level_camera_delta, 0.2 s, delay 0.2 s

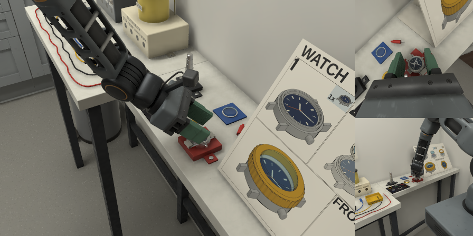R 56 517 554, 83 55 -14, -17 1 -99, 46. Camera 578, 1 67 75, 100 -1 0

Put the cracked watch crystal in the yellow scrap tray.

R500507500500500500500
